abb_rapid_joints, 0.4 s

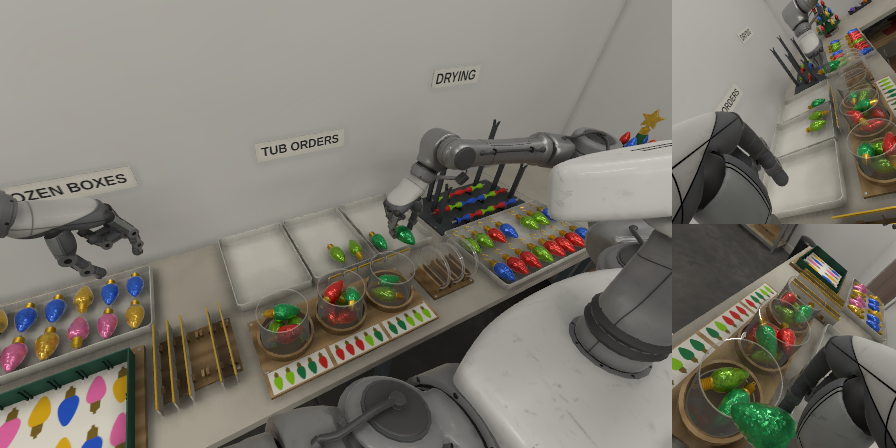R joints 78 67 -63 127 108 -63 -19, 511 -125 165, 1 -10 -99, -5 99 -10, 22, tips 14 23 134, 16 74 135, 7 48 67, -11 47 60. L joints 75 104 -57 92 147 -79 -57, 521 480 313, 6 -16 -99, -36 92 -17, 28, tips 14 -21 134, 17 -81 136, 7 -47 80, -11 -44 71. Torso joints 593. Base. Camera 31 328 685, 69 -37 -62, -46 -89 2
T_ROB_R: MoveAbsJ [78.3,67.4,-62.6,126.6,108.4,-62.7,-18.7], vmax, fine, tool0;
T_ROB_R: g_MoveTo 21.7;
T_ROB_R: Set_thumb [14.1,23.3,134.0];
T_ROB_R: Set_index [16.2,73.9,135.3];
T_ROB_R: Set_middle [6.7,48.4,67.4];
T_ROB_R: Set_ring [-10.6,46.7,60.4];
T_ROB_L: MoveAbsJ [74.8,103.6,-57.3,92.3,146.5,-78.6,-56.6], vmax, fine, tool0;
T_ROB_L: g_MoveTo 27.5;
T_ROB_L: Set_thumb [13.6,-20.6,134.2];
T_ROB_L: Set_index [16.6,-81.4,135.7];
T_ROB_L: Set_middle [6.9,-47.3,79.8];
T_ROB_L: Set_ring [-10.7,-43.7,70.9];
Set_torso [592.9];
Set_base [0.0,0.0,0.0];

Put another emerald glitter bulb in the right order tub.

T_ROB_R: MoveAbsJ [75.1,63.2,-64.4,136.2,97.5,-54.2,-6.3], vmax, fine, tool0;
T_ROB_R: g_MoveTo 6.4;
T_ROB_R: Set_thumb [14.1,35.3,131.0];
T_ROB_R: Set_index [18.5,63.0,132.2];
T_ROB_R: Set_middle [6.7,48.4,67.3];
T_ROB_L: MoveAbsJ [74.8,103.6,-57.3,92.3,146.5,-78.5,-56.6], vmax, fine, tool0;
T_ROB_L: Set_thumb [13.1,-21.1,134.2];
T_ROB_L: Set_middle [6.9,-47.3,79.2];
T_ROB_L: Set_ring [-10.6,-43.7,70.8];
Set_base [-0.2,0.1,0.0];
